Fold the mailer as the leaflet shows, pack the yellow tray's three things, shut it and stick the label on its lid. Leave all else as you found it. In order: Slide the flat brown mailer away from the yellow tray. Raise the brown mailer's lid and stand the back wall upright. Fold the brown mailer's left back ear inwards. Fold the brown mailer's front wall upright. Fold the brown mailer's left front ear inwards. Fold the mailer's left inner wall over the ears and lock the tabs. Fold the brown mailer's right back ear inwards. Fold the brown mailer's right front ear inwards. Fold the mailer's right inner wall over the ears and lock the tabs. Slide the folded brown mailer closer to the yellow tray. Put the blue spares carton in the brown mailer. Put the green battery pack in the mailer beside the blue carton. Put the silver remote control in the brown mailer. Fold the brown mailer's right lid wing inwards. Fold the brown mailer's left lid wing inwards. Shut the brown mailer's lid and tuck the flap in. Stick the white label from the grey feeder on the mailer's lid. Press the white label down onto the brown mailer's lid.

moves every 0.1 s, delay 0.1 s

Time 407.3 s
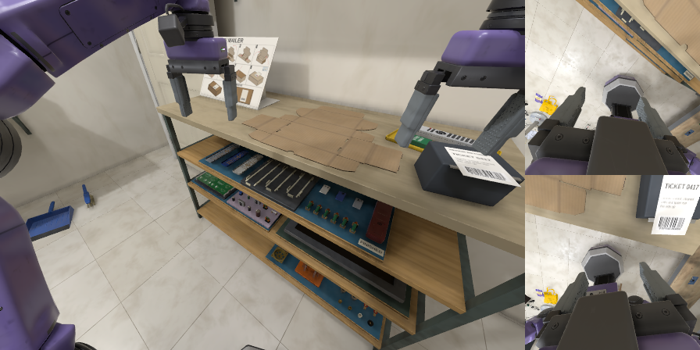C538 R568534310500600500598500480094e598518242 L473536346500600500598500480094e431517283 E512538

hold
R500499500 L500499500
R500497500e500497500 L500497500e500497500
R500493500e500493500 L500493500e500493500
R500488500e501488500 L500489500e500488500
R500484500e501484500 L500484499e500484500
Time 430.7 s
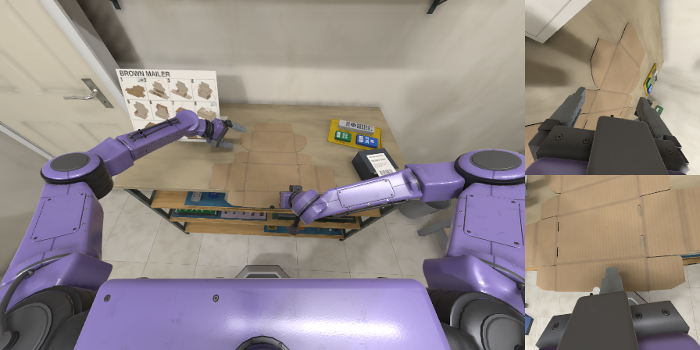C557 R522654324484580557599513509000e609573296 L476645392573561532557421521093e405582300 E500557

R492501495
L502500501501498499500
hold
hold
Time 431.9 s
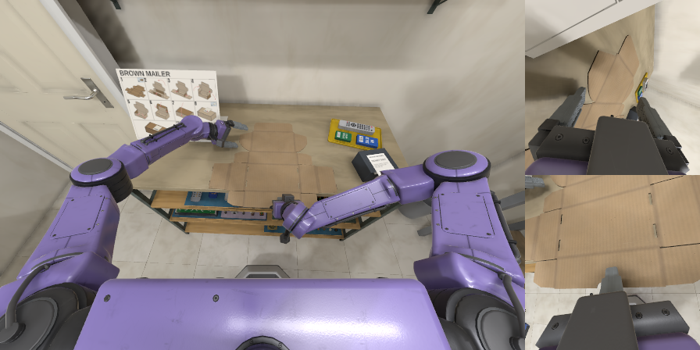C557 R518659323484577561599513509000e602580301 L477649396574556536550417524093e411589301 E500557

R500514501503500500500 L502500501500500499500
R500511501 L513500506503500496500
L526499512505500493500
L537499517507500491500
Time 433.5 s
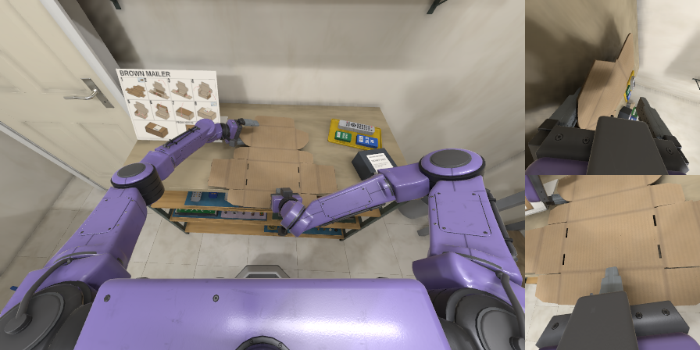C557 R517654332484565574599512511000e600580302 L491648403581542540539409516093e426597304 E500557

R491506541515500500500
R493513525510500500500
R497517512
R499519504
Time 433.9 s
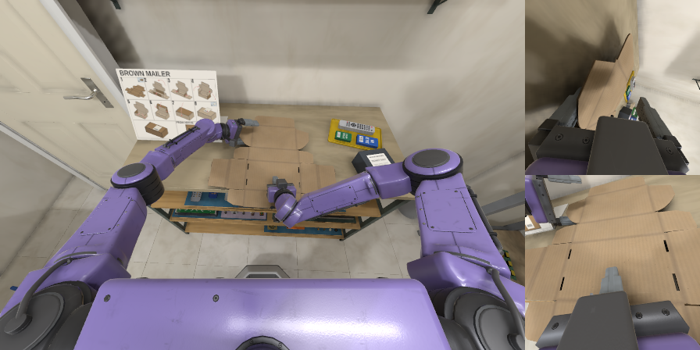C557 R514656345485553584599509512000e594583304 L491648403581542540539409516093e426597304 E500557

R500518500
R500514499
hold
hold
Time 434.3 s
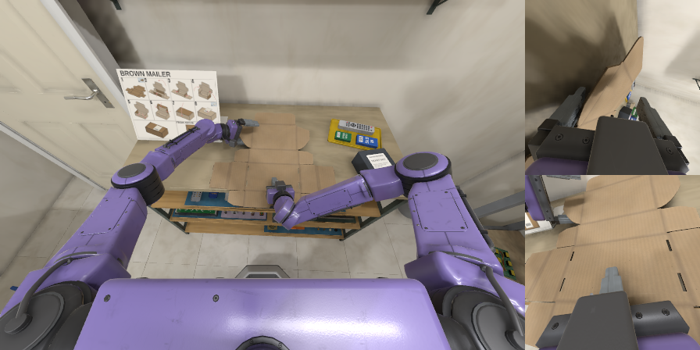C557 R513659346484550585599509513000e592586306 L491648403581542541539409516094e426597305 E500557

hold
hold
hold
L500493503505501500500
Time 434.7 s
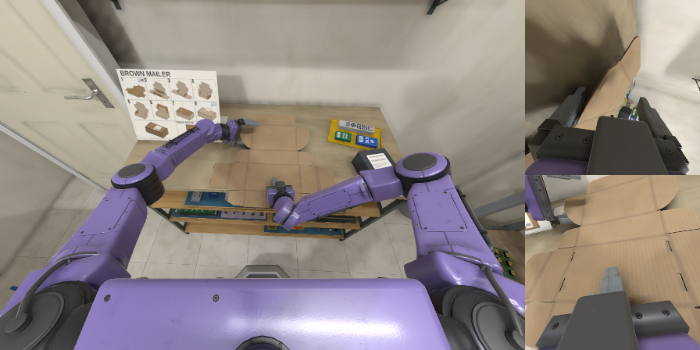C557 R513660346484550585599509513000e592586305 L491648403581542541539409516094e426598305 E500557

L500485503508502499500
L499475499503503496500
L499468492496504494500
L497466486495507490500
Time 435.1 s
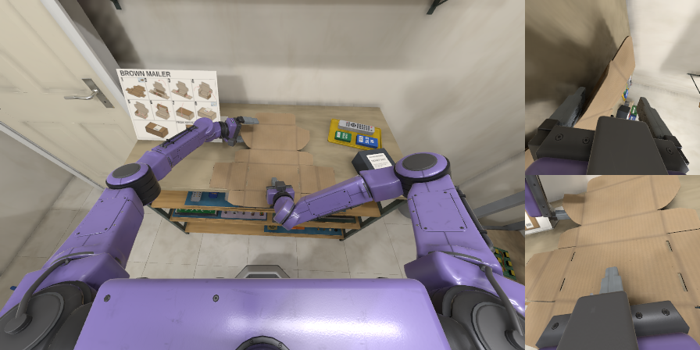C557 R513659346484550585599509513000e592586305 L491643403583538541537408510094e424597304 E500557

L496468481499509486500e480504492
Re501503499 L495470478503511482500
L494473477505512481500
L493476476505512480500
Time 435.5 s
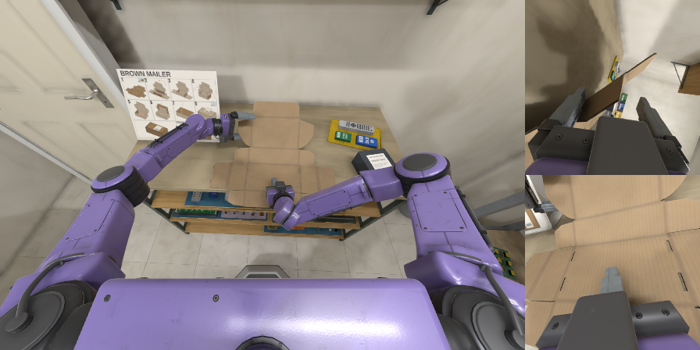C557 R513660346484550585599509513000e592586305 L489633397591525532523403508094e417597302 E500557

L494479476505513480500
L494483474504514481500
L494485471503515482500
L495487466502516485500
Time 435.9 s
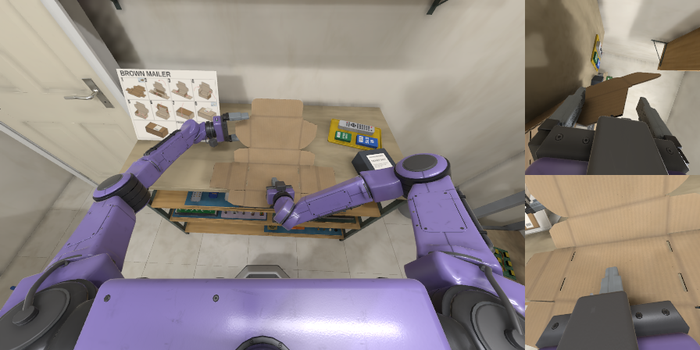C557 R513660346484550585599509513000e593587305 L487626388598502519502400500093e416602300 E500557

L496489462501516488500
L500493460500516495500
L505497462500515501500
L513500469500515508500
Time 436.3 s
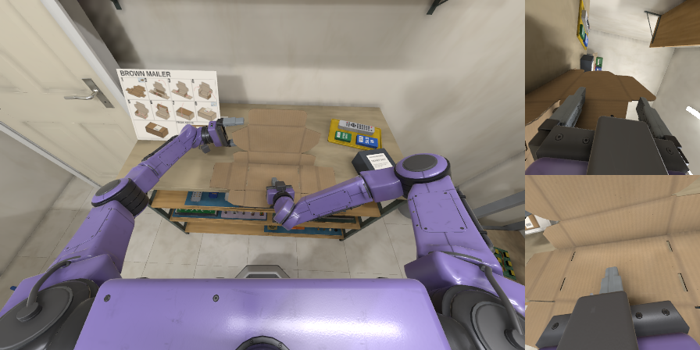C557 R513660346484550585599509513000e593587305 L486622376600491501491400499093e414604297 E500557

L517501476500514513500
L515501486500510511500
hold
L505501499500502503500
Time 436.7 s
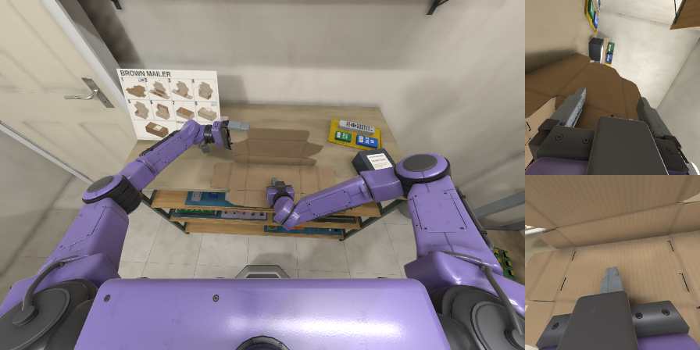C557 R513660346484550585599509513000e593587305 L490622368599502488502400499093e411601298 E500557

hold
hold
L500501501
hold
hold
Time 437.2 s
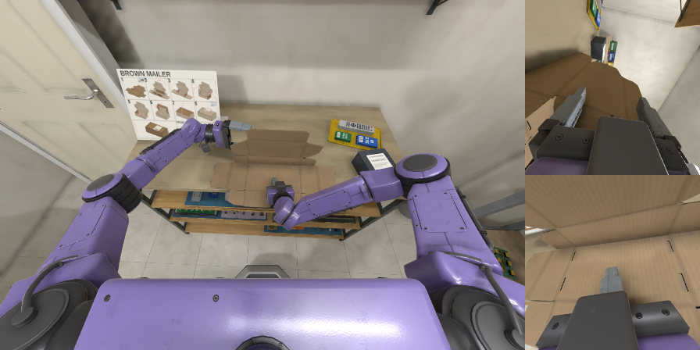C557 R513660346484550585599509513000e593587305 L491622368599504487504400499093e411600298 E500557

L499514501501502506460
L498527501502505513460e511498505
L498537501503506519460
L499538501503507521460
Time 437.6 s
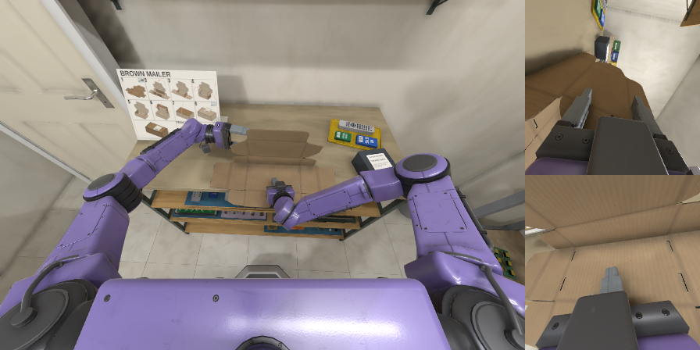C557 R513660346484550585599509513000e592587305 L491626368598509485509400498057e412600299 E500557

L499537500504506522460
L501533500505506522481
L505535501505505523500
L510535501506506522500
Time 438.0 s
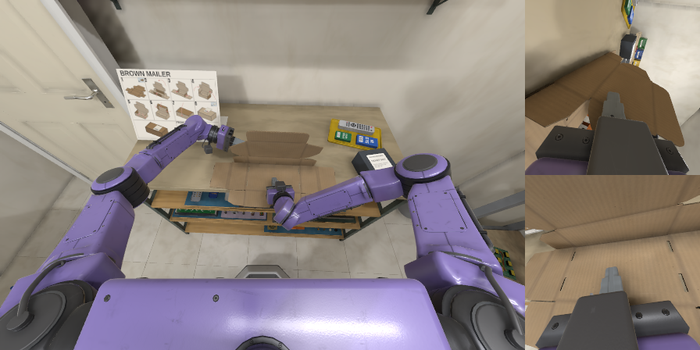C557 R513660346484550585599509513000e593587305 L490637368592533479532406492000e417597302 E500557

L512531499506508520500
L513523496506511518500
L513516492506512518500
L514511490507512518500
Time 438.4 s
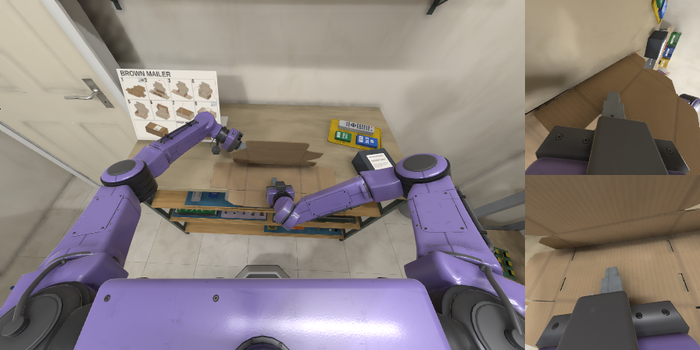C557 R513660346484550585599509513000e593587305 L493647367580554474552416483000e424594305 E500557

L515509490508510518500
L516508490509509519500e507486505
L517509490509508519500
L517509490509509518500
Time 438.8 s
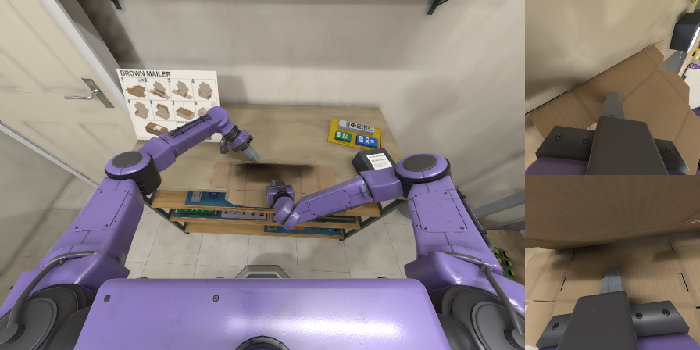C557 R513660346484550585599509513000e593587305 L497650364563572471565431469000e428589308 E500557

L516511490510510517500
L515511489510511517500
L514514487509512515500
L514517484508511513500
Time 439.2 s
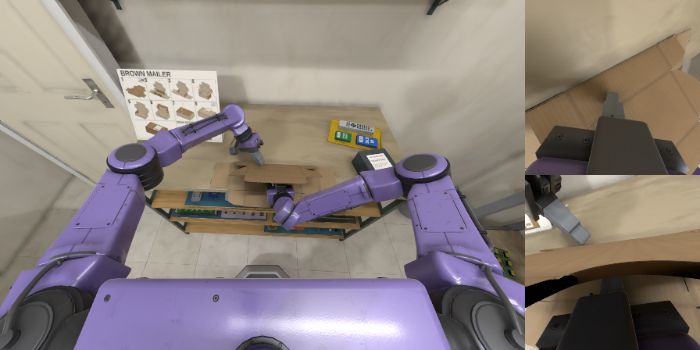C557 R514660346484550585599509513000e593587305 L501652362543587475574450454000e432584309 E500557

L512519485505508508500
L510522487502505504500
L509524489
L508526490
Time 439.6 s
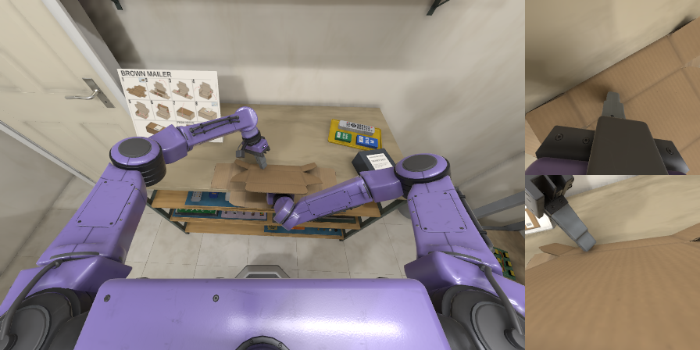C557 R514660346484550585599509513000e593587306 L503654359529593479574464443000e435581311 E500557

L509525491
hold
hold
hold
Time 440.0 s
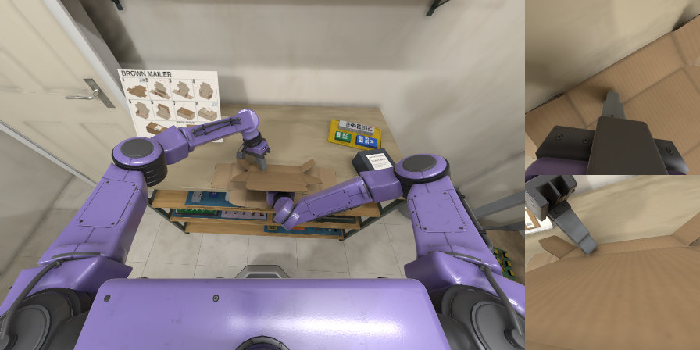C557 R514660347484550585599509513000e593587306 L503656359528593478574464443000e436581311 E500557

L509518495
hold
hold
hold
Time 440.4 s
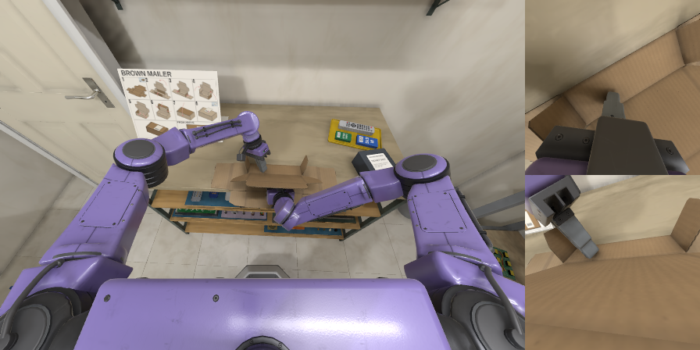C557 R514660346484549585599509513000e593587306 L503658358528593477574464443000e436582311 E500557

hold
hold
hold
hold
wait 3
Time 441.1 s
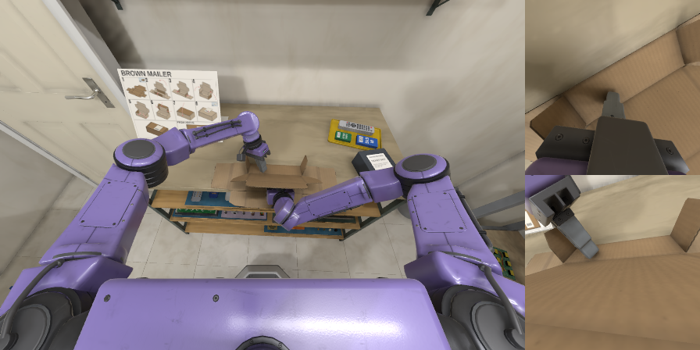C557 R514660346484550585599509513000e593587306 L503658358528593477574464443000e436582311 E500557

hold
hold
hold
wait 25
L508503502498497496500
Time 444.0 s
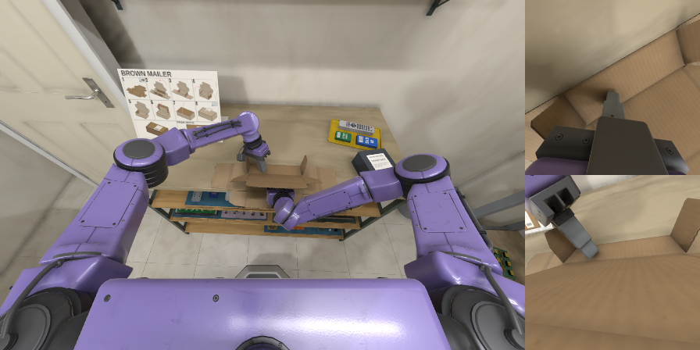C557 R514660346484550585599509513000e593587306 L503658358528593477574464443000e436582311 E500557

L507494507497495494500
L505487512495493491500
L501484515494491488500
L495485515492490485500e488511498
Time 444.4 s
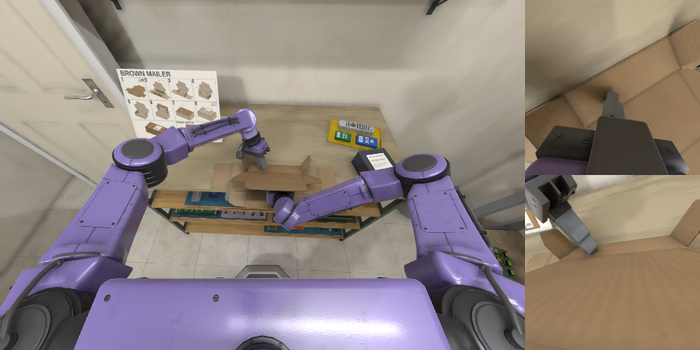C557 R513659346484550585599509513000e592587305 L504655359534591476574458448000e435582310 E500557

L490487515490489483500
L487489514489489482500
R500508500 L485491515490488482500
L485494516491487482500
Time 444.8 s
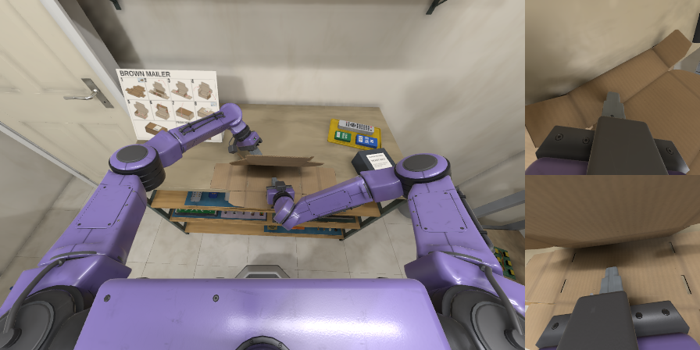C557 R513660346484550585599509513000e593587305 L501650364553580472570440462000e432586309 E500557

L483496517492485483500
R502508499 L483497518493484483500
L481499519494483484500
L479505520496481486500
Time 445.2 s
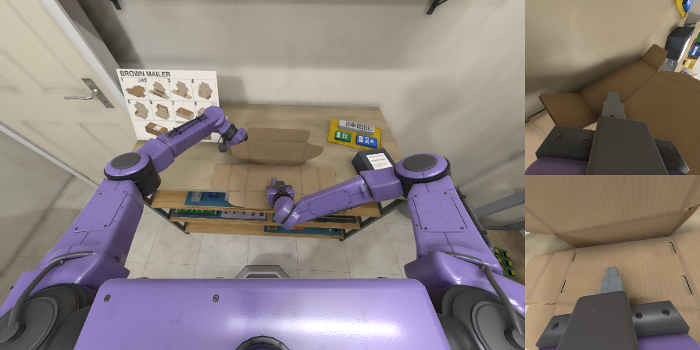C557 R513660346484550585599509513000e592587305 L495648369572566476562424479000e426590307 E500557

L475512521497480489500
L472517523499478492500
L471519525499478495500
L472519529500477498500
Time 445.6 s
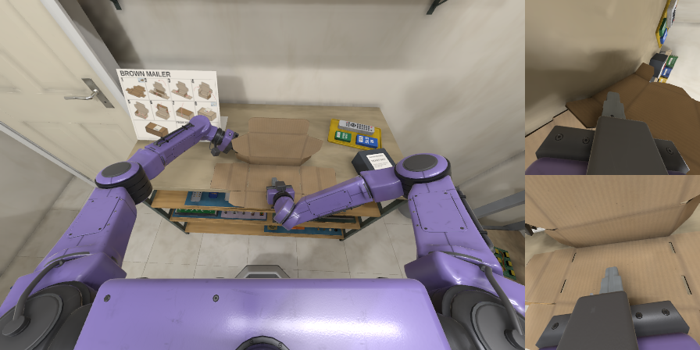C557 R513660346484550585599509513000e592587305 L487652375583555492555417494000e419595304 E500557

L473518528500478502500e485507492
L473516511503485506500e471501486
L473513488505493509500
L477509468505503510500
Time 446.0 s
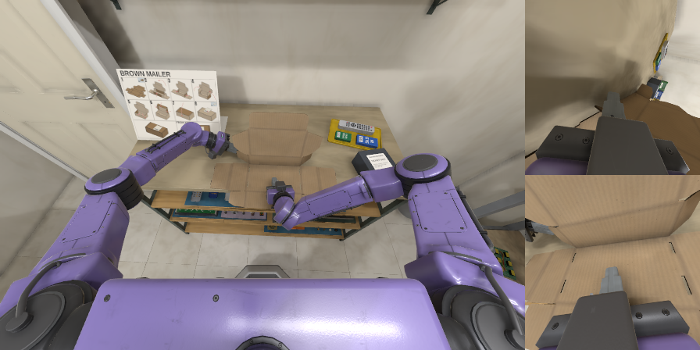C557 R513660346484550585599509513000e592587305 L478657381581557511557418506000e413597300 E500557

L484506458502510510500
L495504458499513512500
L504503463498512514500
L511503469499508518500e492479500
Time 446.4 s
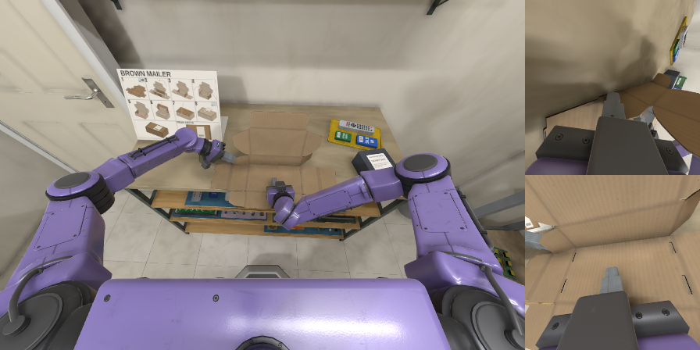C557 R514660346484550585599509513000e593587305 L473659369574567506567426498000e401593295 E500557

L516502474502504520500e497474505
L521502480505500521500e503470509
L525502485507499521500e511469513
L529501490509498520500
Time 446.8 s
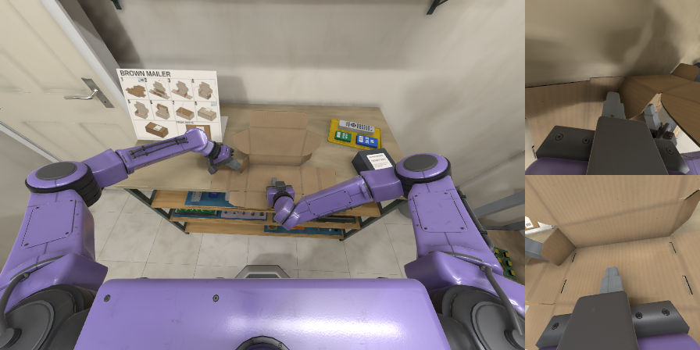C557 R514659346484550585599509513000e593587305 L478659360558581505582442493000e399584296 E500557

L532501495511498519500
L534501502513498516500
L534501508514498512500
L531501515513498507500e532489515
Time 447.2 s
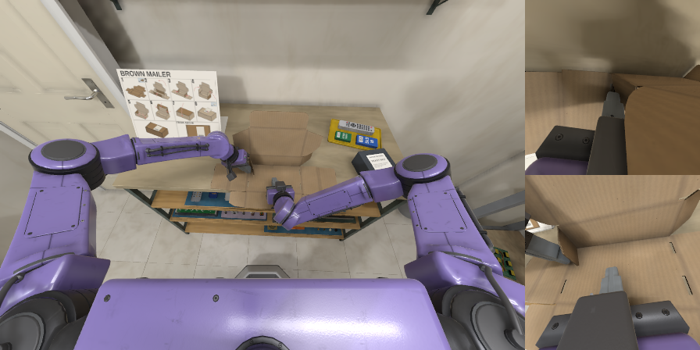C557 R513660346484550585599509513000e592587305 L487660359541590515591460490000e406574302 E500557

L526501519510499503500
L517501516
L509502510503500500500
hold
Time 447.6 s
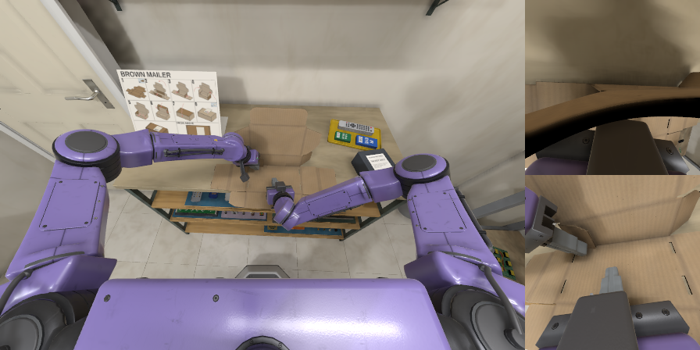C557 R513660346484550585599509513000e592587305 L496660363535590527594467487000e416572306 E500557

hold
hold
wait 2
L500501502
L500502503
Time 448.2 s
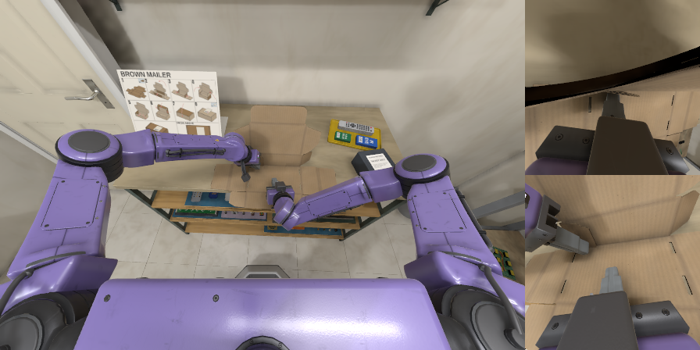C557 R513660346484550585599509513000e592587305 L497661364535589528594467486000e417572306 E500557

hold
hold
L500501503
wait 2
R503502501 L500501497
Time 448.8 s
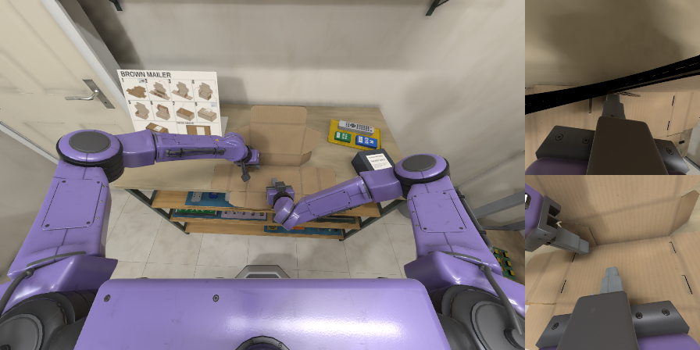C557 R513660346484550585599509513000e592587306 L497661364535589528594467486000e417573307 E500557

R504496501497501500500 L499500491499500500500
R505489502 L499500486
R504484502497501500500 L498499484498501500500
R505487505493500502500 L499499486
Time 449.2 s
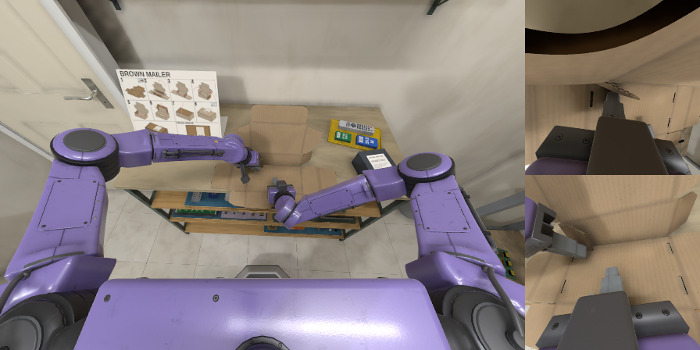C557 R514659346485552584599509512000e593586304 L496661361535590527594467487000e415571305 E500557

R507494508486498504500 L500498489
R508499512481497506500 L501499492499500499500
R509501513479496507500 L501499494
R508502512478495508500 L501499494499500499500
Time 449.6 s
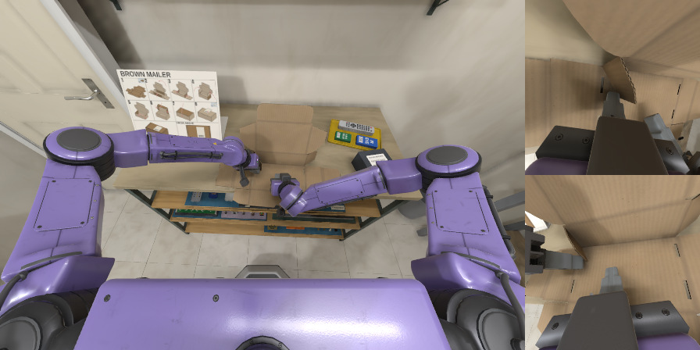C557 R517656349481563575598515512000e598579304 L496660357536590526593467486000e414570305 E500557

R508501512478495508500 L500498493499501499500
R508501512478495508500 L500498493498501499500
R508501512478495508500 L500498494
R508501512478495508500e496473499 L501498494
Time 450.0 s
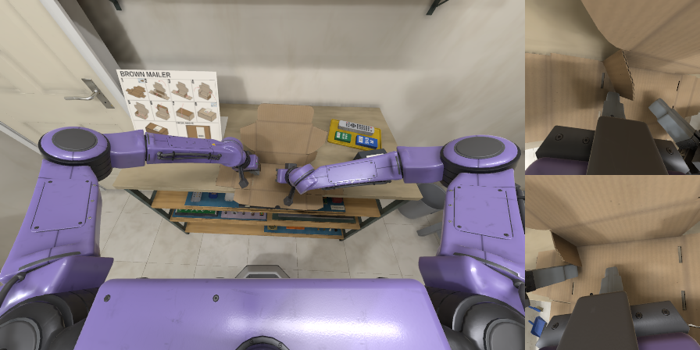C557 R520657353472578556596526512000e602570301 L496660355537590524593465486000e413570305 E500557

R508501513478496508500e489472502 L501498494499500499500
R508500514478496508500e492485502 L501498493499500499500
R507500514480496507500e496499502 L500499494499500499500
R504506509486497506500e500511502 L500504496
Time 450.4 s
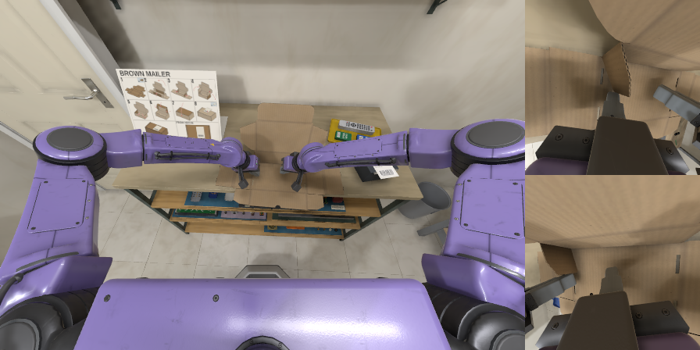C557 R523657357463587533593536508000e600561301 L497658353538590523593464487000e412569304 E500557

R501513504492498504500 L500511498
R500518500 L500515499
R499519499 L500516499e501512501
R498515496 L498512497e499510500
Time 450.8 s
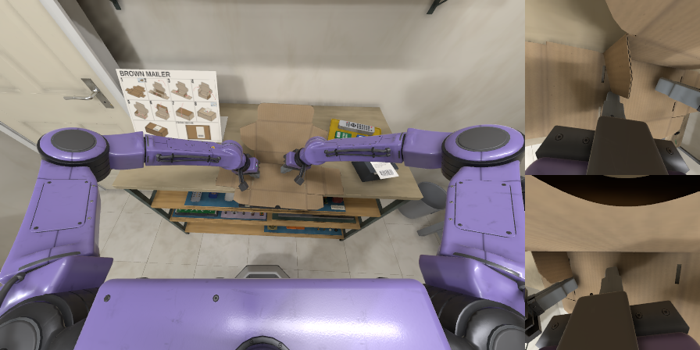C557 R523661359459588524591541506000e599564302 L497661353538590523592464487000e412570304 E500557

R497511493 L496510493e497507499
R494510488499499500500 L494510488
R491510483 L491510483
R489510479498498499500 L489510479498499501500
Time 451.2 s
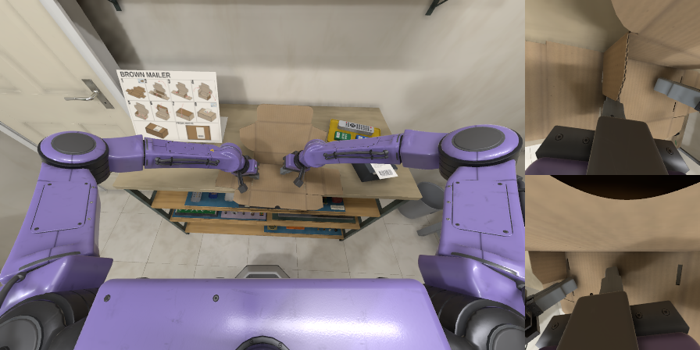C557 R522662358458587525591542507000e598565303 L496662352539589524592464487000e410572304 E500557

R488510478 L489510478
R489510481 L490510481
R491510484 L492509485
R493510488 L495503490
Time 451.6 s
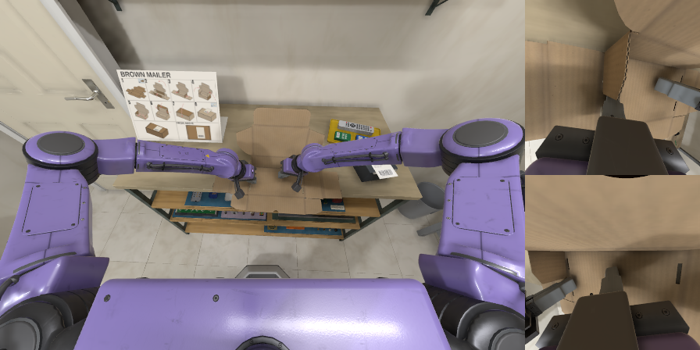C557 R520662354458587525591541508000e597562304 L493662347539589525592463488000e407570303 E500557

L497496495
L499489498
L501484498500500501500
L504486482505499503500e499489498
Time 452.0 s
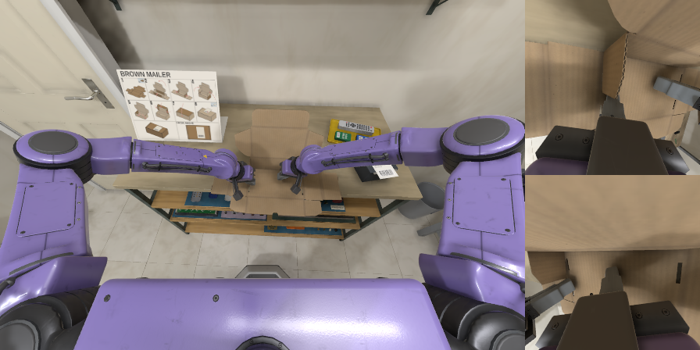C557 R519662352458588524591541508000e596560304 L492660344538590523593464488000e406568302 E500557

L508492462510498506500e502493500
L510498445514497508500e506499503
L512498439516496508500e512507507
L515501437514496506500
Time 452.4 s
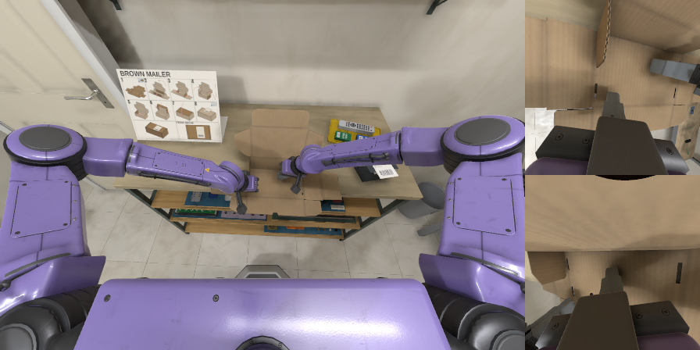C557 R519662352458588524591541508000e596560304 L495657332531589534595473486000e406565301 E500557

L518503437511497505500
L521508437506497504500
L521510440503498504500
L515509458
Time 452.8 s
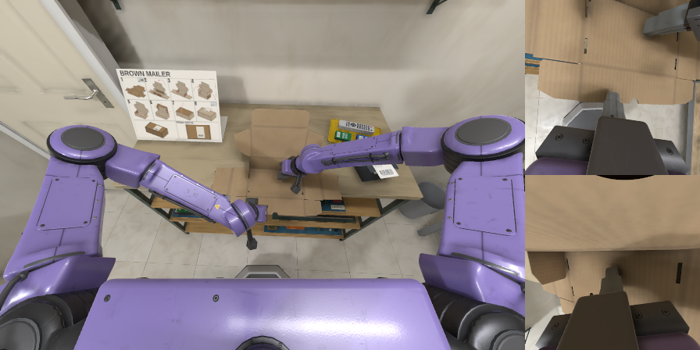C557 R519661352458588524591541508000e596560304 L501658311524586545597480487000e415570306 E500557

L508505477
hold
hold
hold
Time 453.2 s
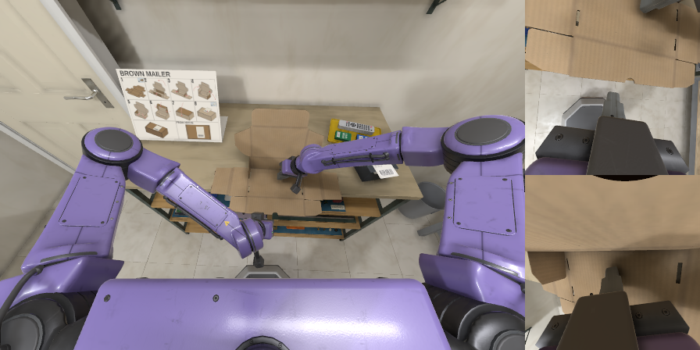C557 R519661352458588524591541508000e596560303 L504660302522586546598482488000e425573309 E500557

hold
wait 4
L508509505503500500500
L516518509506501499500
L516527514509501499500
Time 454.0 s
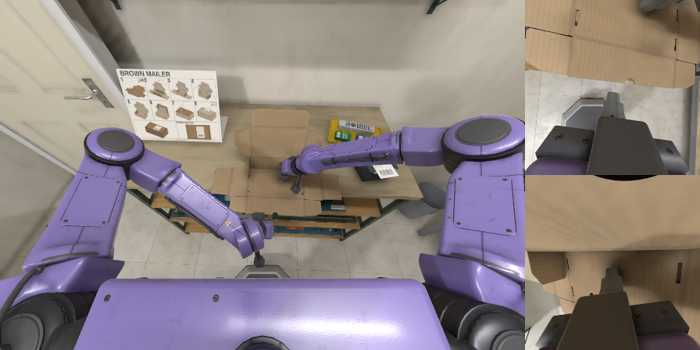C557 R519661352458588524591541508000e597560304 L505661303522586547598482487000e426574309 E500557

R498510497 L510527517510501499500
L504514520
L501496522504500500500e495497500
L500479522
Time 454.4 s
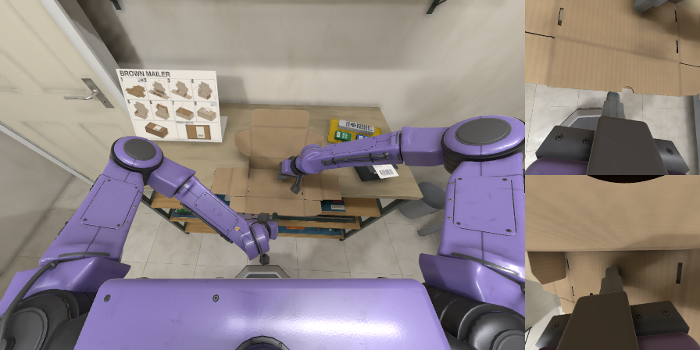C557 R519661351458588524591541508000e596560304 L509668307523581554597483485000e432581310 E500557

L500468522
L501462527499500500500
L502461531496500500500
L502468536491500500500
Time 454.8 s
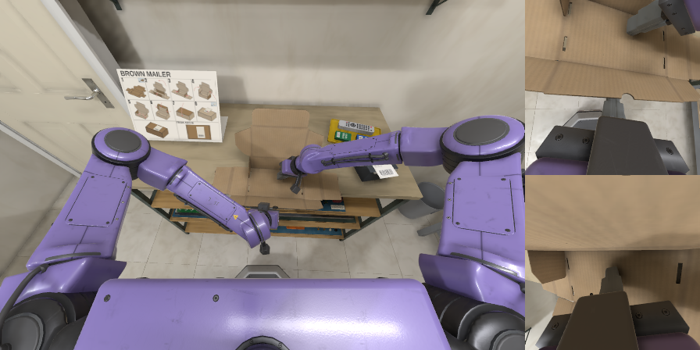C557 R519662352458587524591541508000e596560304 L509658315522581554597483485000e428574310 E500557

L502476539487500500500
L502487542485500500500e485486495
L502497543484500500500
L502506541482500500500
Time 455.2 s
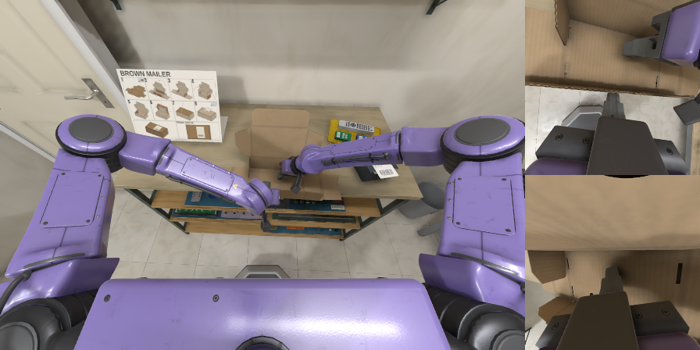C557 R519661352458587524591541508000e596560304 L510651326522588542598482487000e423565308 E500557

L501512536482500500500
L502514529483500500500
L501515523486500500500
L501515518490499500500
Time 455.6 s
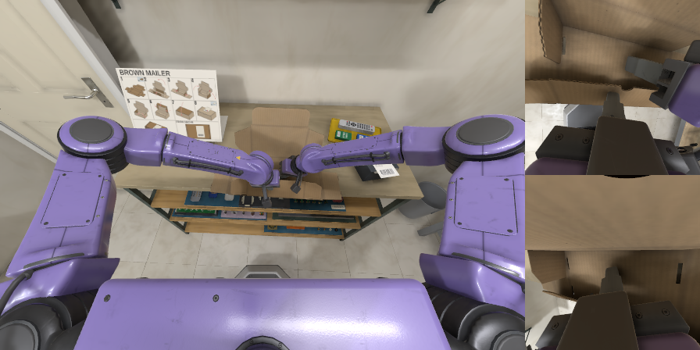C557 R519660352458587524591541508000e597560304 L510653335521594526598480491000e423566308 E500557

L501518517494499500500
L501522516
L500523516
L500523515
